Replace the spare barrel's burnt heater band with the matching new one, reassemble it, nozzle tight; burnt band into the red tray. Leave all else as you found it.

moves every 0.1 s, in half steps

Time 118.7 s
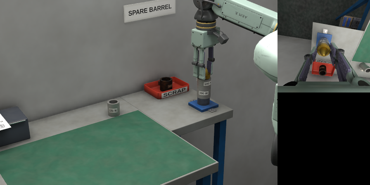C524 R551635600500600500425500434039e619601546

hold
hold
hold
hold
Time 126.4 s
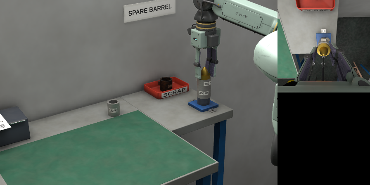C524 R551635600500600500588500547039e619599545

R500500500500552500500
R500500500500552500500
R500500500500552500500
R500502500500552500500
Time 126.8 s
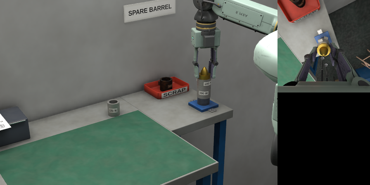C524 R551635600500600500599500510039e619597545

R500502500500552500500
R500502500500552500500
R500502500500552500500
R502502501500552500500
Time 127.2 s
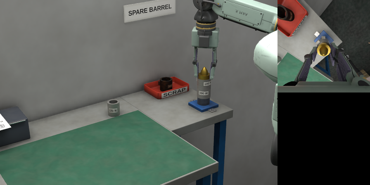C524 R551635600500600500596500471039e619595544

R502502501500552500500
R500502500500552500500
R500502500500552500500
R502502501500552500500
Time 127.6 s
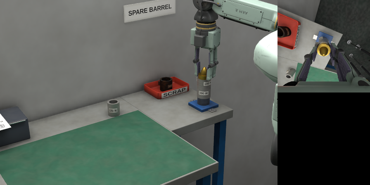C524 R551635600500600500577500436039e619592542

R502502501500552500500
R502502501500552500500
R502502501500554500500e500500500
R502502501500552500500e501516509
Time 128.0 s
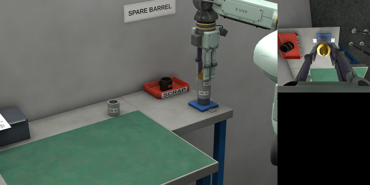C524 R551636600500600500546500411039e618591542

R502502501500552500500
R502502501500554500500
R502502501500552500500
R502502501500548500500
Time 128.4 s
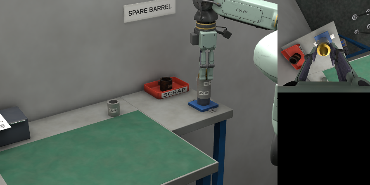C524 R551636600500600500509500400039e618590542

R502502501500530500500
R502502501500510500500
hold
hold
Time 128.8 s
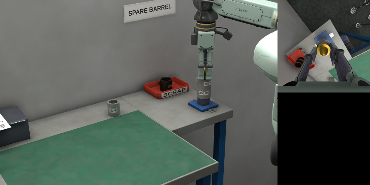C524 R551636600500600501495501400039e618589541

R502502501500510500500
R502502501500520500500
R502502501500520500500
R502502501498516499500
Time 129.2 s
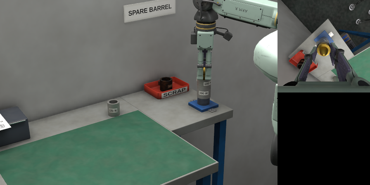C524 R551636600500600501484501401039e618589541

R502502501498512499500
hold
hold
R503502499500520500500
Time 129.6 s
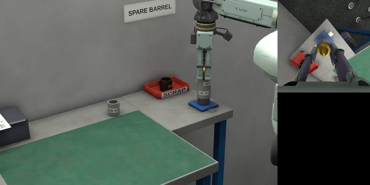C524 R551636600500600501481501402039e618588541

R503502499500534500500
R502502501498538499500
R502502501498534499500
R502502501500524500500
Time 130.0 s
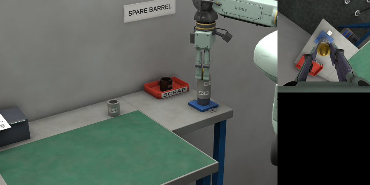C524 R551636600500600500463500407039e617587540

R503502499500518500500
hold
hold
R500502500498514499512
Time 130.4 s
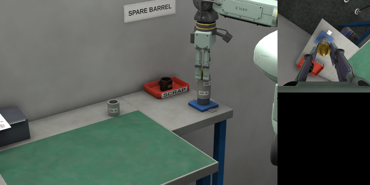C524 R551636600500600501461501408039e618587540

Re501506503
hold
R500500500500506500500
R500498500
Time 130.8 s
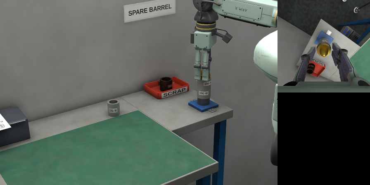C524 R551636600500600500457500410051e618587540

hold
R500490500500500500519
R500474500
R500452496502500501500
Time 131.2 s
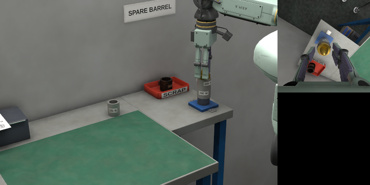C524 R552633600500600500456500410056e617586540

R501434487506500502500e504478484
R506436479516500504500e529488479
R508452473526500506500e551482462
R507474477521500506500e544476459
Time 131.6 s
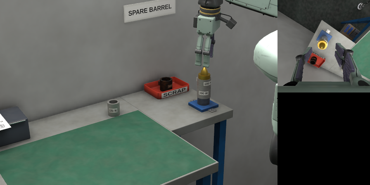C524 R552621596497599512456509411070e623582534

R502488488509500504500
R500498500502500501500
hold
hold
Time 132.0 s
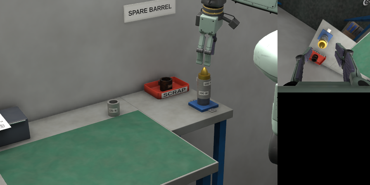C524 R553619595496599516456513411070e625580531

hold
hold
R500500494504492500500e513510501
R503496486513484499500e528524500
R507492477521474495500e541536499
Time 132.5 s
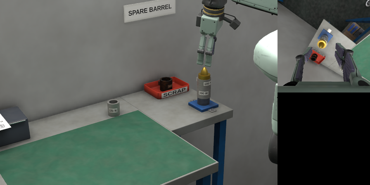C524 R553619593495598521461517409070e628582531

R509488471528466494500e550548498
R508486469530462494500e552548494
R510488469527466496500e547534484
R507492477521474495500
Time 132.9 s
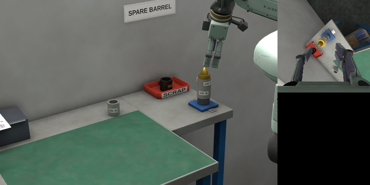C524 R555616587491591540487538409070e639591529

R504494484514482497500
R500498494507490498500
hold
R500500500
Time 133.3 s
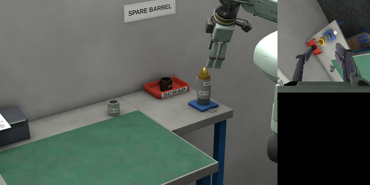C524 R555615585488588545496545411070e642592527

hold
hold
hold
hold
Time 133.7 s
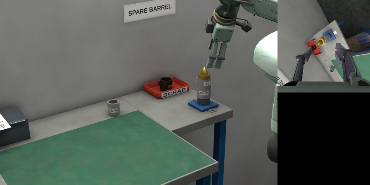C524 R556615585488588545496545411070e642592527

hold
hold
hold
hold
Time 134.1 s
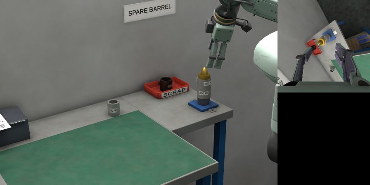C524 R556615585488588545496545411070e642592527

done
